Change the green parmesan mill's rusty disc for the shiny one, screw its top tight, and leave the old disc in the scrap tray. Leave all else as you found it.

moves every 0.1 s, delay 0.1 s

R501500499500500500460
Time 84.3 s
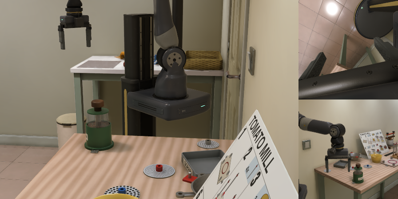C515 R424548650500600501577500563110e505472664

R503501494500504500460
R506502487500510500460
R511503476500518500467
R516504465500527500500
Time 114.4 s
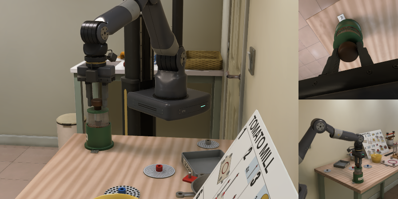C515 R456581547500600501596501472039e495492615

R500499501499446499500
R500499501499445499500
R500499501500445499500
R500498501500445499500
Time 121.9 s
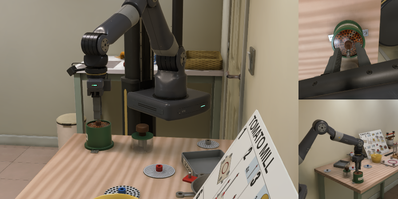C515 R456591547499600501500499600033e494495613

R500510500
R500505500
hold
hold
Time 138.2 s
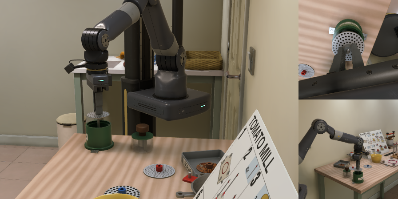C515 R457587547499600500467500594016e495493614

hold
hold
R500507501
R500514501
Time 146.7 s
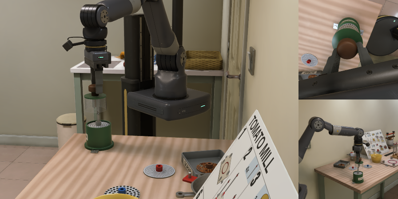C515 R457569547499600500462500593039e497489618

R505508503
R502510501
R501511501
R501511501
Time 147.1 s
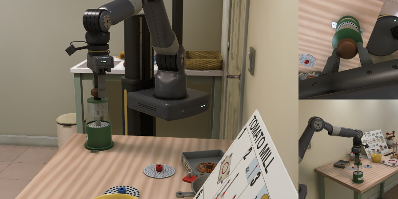C515 R458573548499600500462500592039e498489618

R501507500500495500500
R501504500500490500500
R500501501500489500500
R500500503500489499500
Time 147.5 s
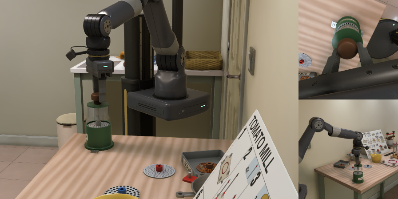C515 R458576548499600500455499589039e497490617

R500500502500488499500
R500500500499488500500
R501500500500489500500
R501499502500489500500
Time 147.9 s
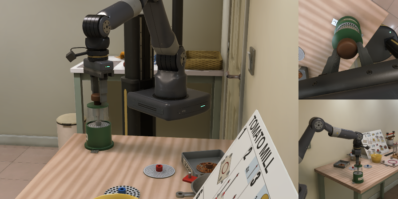C515 R458577548499600500440500580039e497490618

R501500502499488500500
R500501501499489500500
R500501501500494500500
hold
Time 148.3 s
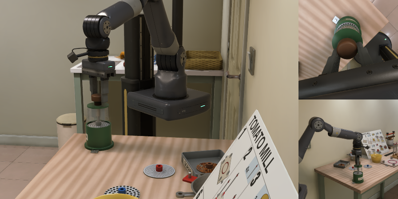C515 R458577548499600500427500569039e497489618

hold
R500498500500500500500
hold
hold
R501504501
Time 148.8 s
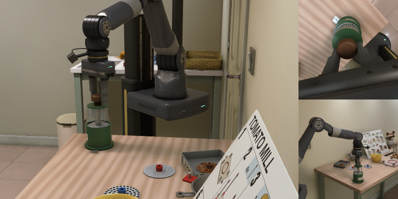C515 R458577548499600500426500567039e497490618

R501508501
R501510501
R501508501
R500504501
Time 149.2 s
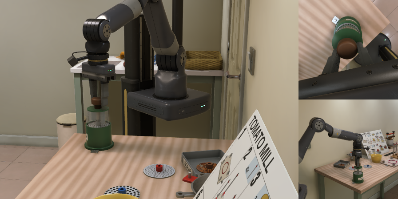C515 R458581548499600500426500567039e497490617

hold
hold
R501501501500500500510
R501500501500500500511
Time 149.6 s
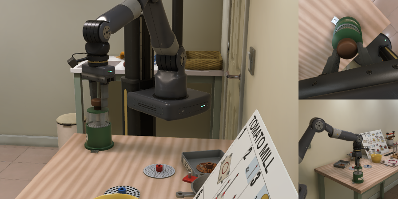C515 R458581548499600500426500567039e496490617

R501499500
hold
R498499498
R496500496500500500460
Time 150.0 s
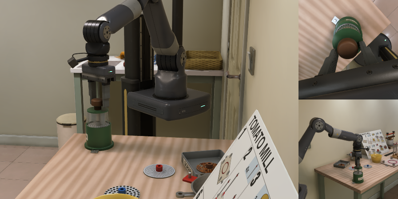C515 R458581548499600500426500567050e496490617

R497500497500500500460
R499499499500500500460
R500499500500500500460
hold
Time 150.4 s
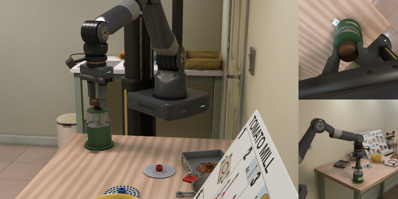C515 R457581547499600500426499568039e496492616

R500500500
hold
R500501500
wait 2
R500501500500521500500
R500501500500543500500
R500501500500551500500
R500501500500552500500
